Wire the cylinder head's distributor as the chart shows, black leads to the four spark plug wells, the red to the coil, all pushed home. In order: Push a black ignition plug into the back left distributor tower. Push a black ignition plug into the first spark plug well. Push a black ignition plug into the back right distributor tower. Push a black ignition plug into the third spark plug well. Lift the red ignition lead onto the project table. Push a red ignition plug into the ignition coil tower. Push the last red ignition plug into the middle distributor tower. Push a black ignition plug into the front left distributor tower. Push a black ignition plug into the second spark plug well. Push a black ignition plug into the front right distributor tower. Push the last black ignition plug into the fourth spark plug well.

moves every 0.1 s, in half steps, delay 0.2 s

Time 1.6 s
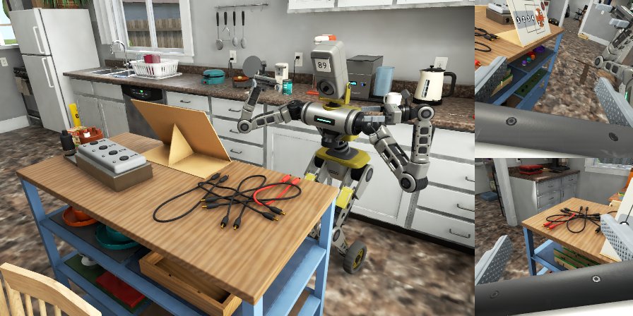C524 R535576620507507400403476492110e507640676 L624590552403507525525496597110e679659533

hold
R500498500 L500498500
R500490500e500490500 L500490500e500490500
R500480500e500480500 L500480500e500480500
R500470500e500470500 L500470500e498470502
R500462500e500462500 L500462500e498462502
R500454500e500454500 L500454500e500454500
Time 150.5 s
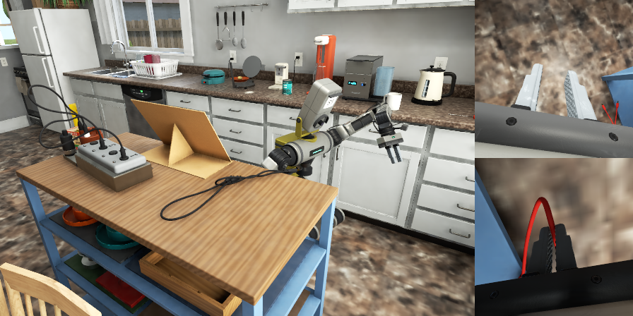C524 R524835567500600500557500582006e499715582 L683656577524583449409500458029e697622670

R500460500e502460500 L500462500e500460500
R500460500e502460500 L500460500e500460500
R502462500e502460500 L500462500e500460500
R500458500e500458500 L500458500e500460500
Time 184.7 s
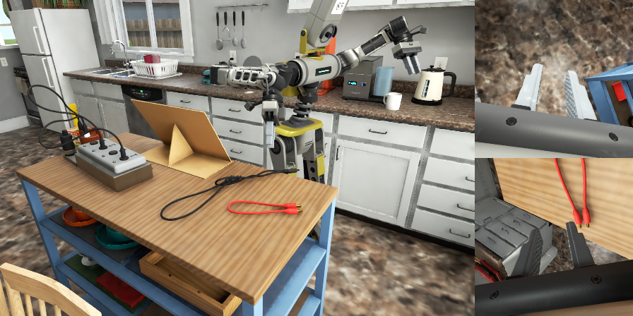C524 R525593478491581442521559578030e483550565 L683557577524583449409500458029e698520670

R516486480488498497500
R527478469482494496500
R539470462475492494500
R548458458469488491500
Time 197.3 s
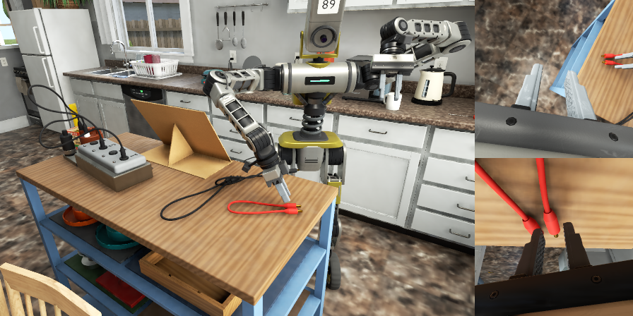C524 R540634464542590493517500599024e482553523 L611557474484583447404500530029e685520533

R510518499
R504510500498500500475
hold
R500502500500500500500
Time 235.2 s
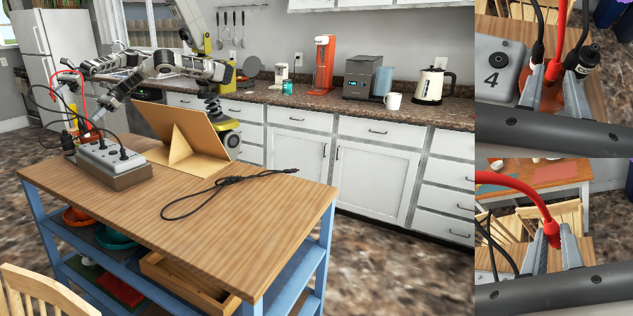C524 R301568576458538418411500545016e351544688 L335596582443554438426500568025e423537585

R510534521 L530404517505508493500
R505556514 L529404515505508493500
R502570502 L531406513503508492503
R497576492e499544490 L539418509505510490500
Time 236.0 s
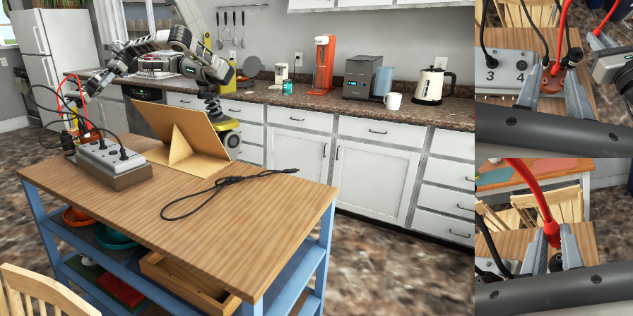C524 R302589578459537417411500545016e349553691 L351560588441564451437503578028e443516580

R495520492 L595498490514526479503
R498510496 L593498488512526479500
L587500488512524481500
L566500492509518485500
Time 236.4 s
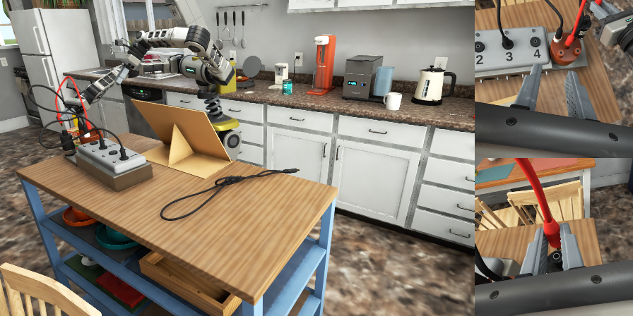C524 R301595576459537417411500545016e350558687 L371558586444576469453502588031e462516569

L544500494507510489500
L520502496503504494500
L506502497
hold
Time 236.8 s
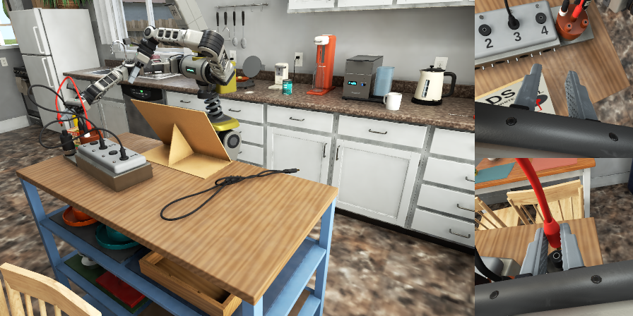C524 R301595576458537417411500545016e351558686 L384558585448583480464500593031e475520563

L500500500500500500500
hold
R502500500
R508508497
R512516495
R510516497
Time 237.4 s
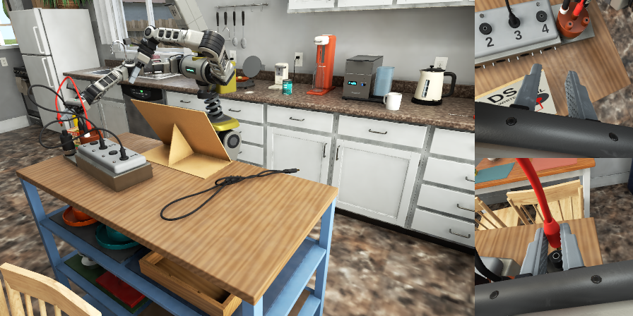C524 R301595576458537417411500545016e350558687 L384558585448583480464500593031e476521563

R504516500
R500514500
R500516498
R500518500
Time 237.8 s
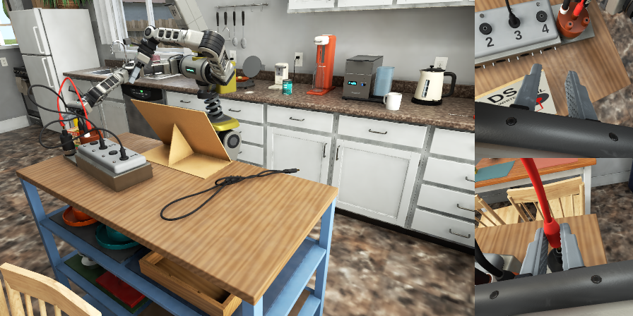C524 R303599575458537417411500545016e350562687 L384558585448583480464500593031e476521562

R500522500
R500526502502500498500
R498530502504500498500
R498534504506502497500
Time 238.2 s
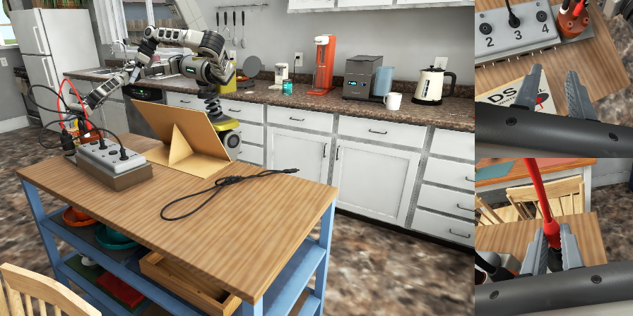C524 R303601575458536417411500545016e351565687 L384558585448583480464500593031e476521563

R498540504508502495500
R499544506
R499540506508502495500 L496502498
R499542506
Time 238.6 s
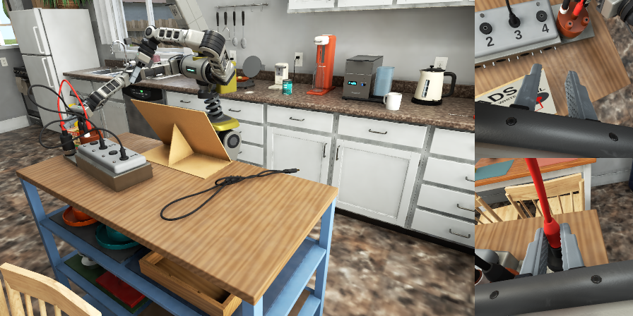C524 R303604575459537417411501545017e351566686 L384558585448583480464500593031e476521562

R499540506
R498528504508502497500
R500514502506500497500
R500504502502500500500
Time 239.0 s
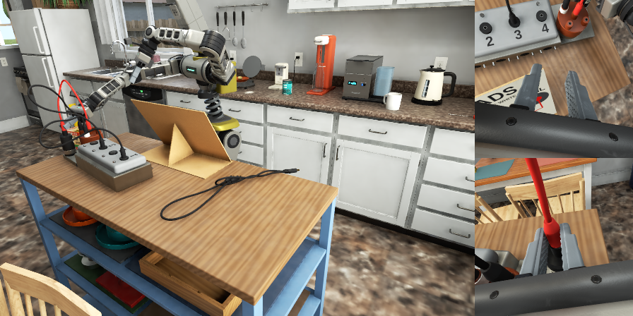C524 R303604575459537417411501545016e351566685 L385558585448583480464500593031e476521562

R500496500
hold
R500494500
hold
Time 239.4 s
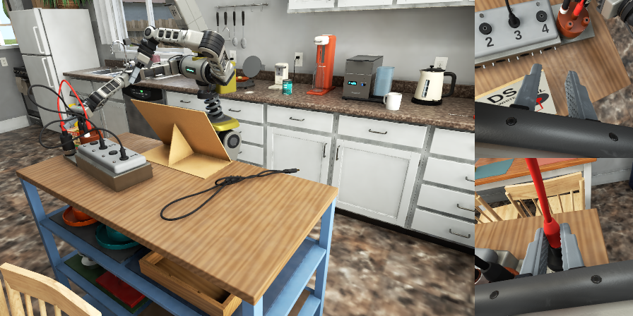C524 R303604575459537417411501545016e351566686 L384558585448583480464500593031e476521563

hold
R500498500500500500510
R502498502500500500508
R505498510
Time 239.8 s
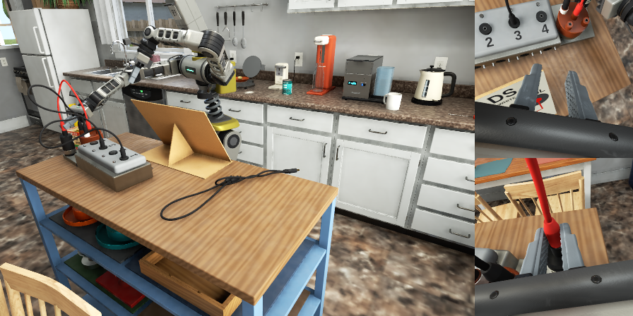C524 R303604575459538417411500545016e351566686 L384558585448583480464500593031e476521563

R508496517
R515480531e482490546
R522462540
R522440540502502498500
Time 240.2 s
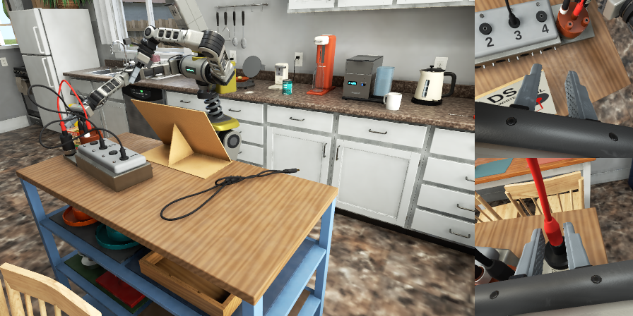C524 R304602577459538417411500545024e350566689 L384558585448583480464500593031e476521563

R521426536
R519412534504504498500
R517406533504504498500e497428536
R519402530504504498500e503424530
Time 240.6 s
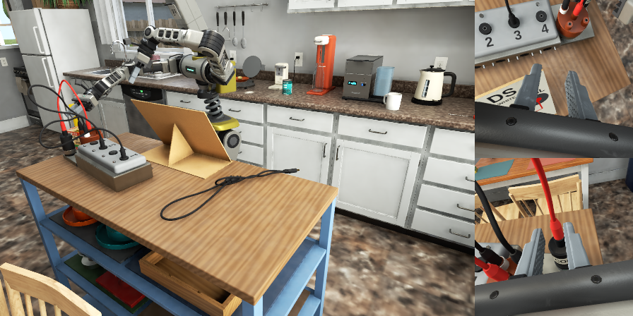C524 R308591585458539418411501546024e346559700 L384558585448583480464500593031e476521562

R519404532506504495500e504436528
R521408536506504495500e507442532
R524420544506506495503
R535438555508508495500
